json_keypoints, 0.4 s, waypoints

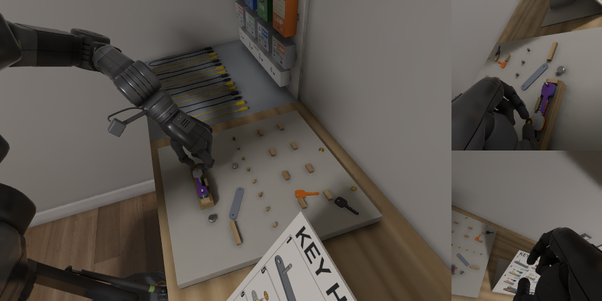R 298 46 563, 0 0 -100, 100 0 0, 11, tips 18 29 106, 17 65 108, 6 44 74, -10 40 66, -21 39 60. L 355 215 71, 0 1 -100, -89 45 0, 1, tips 18 -34 107, 18 -56 108, 6 -44 63, -10 -42 56, -22 -42 51. Base. Camera 472 -204 533, -8 71 -70, 99 -1 -12
{"right": {"points": [297.9, 46.5, 682.9, 282.2, 46.0, 562.9, 313.2, 46.0, 562.8], "thumb": [17.6, 28.5, 106.3], "index": [17.4, 65.3, 107.7], "middle": [6.1, 43.8, 74.2], "ring": [-10.2, 40.0, 66.3], "little": [-21.0, 39.1, 60.0]}, "left": {"points": [355.7, 214.1, 191.1, 345.9, 219.8, 71.2, 365.0, 210.3, 71.1], "thumb": [17.5, -34.0, 106.6], "index": [18.5, -56.4, 108.0], "middle": [6.3, -44.3, 63.3], "ring": [-9.8, -42.0, 56.2], "little": [-22.1, -41.6, 51.2]}, "base": [0.0, 0.0, 0.000]}

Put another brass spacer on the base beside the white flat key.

{"right": {"points": [298.3, 46.1, 682.7, 282.4, 46.0, 562.7, 314.3, 46.0, 562.7], "thumb": [17.8, 27.8, 106.5], "index": [17.3, 65.4, 107.7], "middle": [6.1, 43.9, 74.8], "ring": [-10.3, 40.8, 65.9], "little": [-20.4, 38.8, 59.9]}, "left": {"points": [362.6, 211.6, 184.8, 346.7, 220.1, 65.7, 364.7, 211.2, 64.4], "thumb": [18.2, -39.3, 103.1], "index": [19.7, -50.1, 104.6], "ring": [-9.9, -41.4, 56.4], "little": [-21.5, -41.6, 51.9]}, "base": [0.0, 0.3, 0.000]}
